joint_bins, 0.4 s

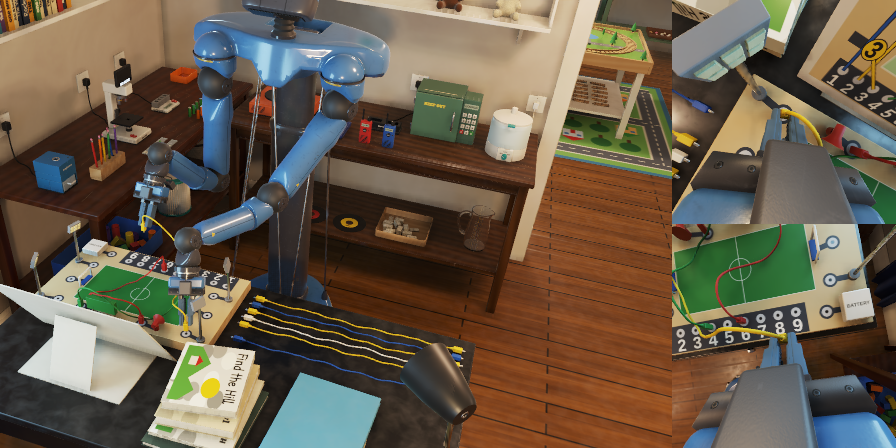R joints 17 -4 139 9 -104 -12, 447 -291 144, 53 0 -85, 0 -100 0, 12. L joints -25 45 49 -24 -72 48, 736 0 70, 50 19 -85, 35 -94 -1, 12. Torso joints 597. Base. Camera 1935 696 1306, -81 -20 -55, -29 95 8

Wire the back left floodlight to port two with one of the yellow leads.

128 129 127 128 128 128 0 128 130 113 127 139 133 0 128 128 128 128
